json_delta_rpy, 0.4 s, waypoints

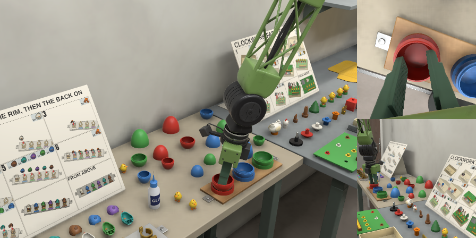R 716 150 32, 16 0 -99, 0 -100 0, 28. Base. Camera 636 1064 699, 19 -86 -47, -97 -22 1

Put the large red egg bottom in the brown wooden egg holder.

{"arm": {"position": {"x": 0.0, "y": -0.9, "z": -4.8}, "rotation": {"roll": 0.0, "pitch": -0.1, "yaw": 0.0}, "grip": 0.29}, "base": {"forward": 0.1, "left": 0.1, "turn_left": 0.0}}
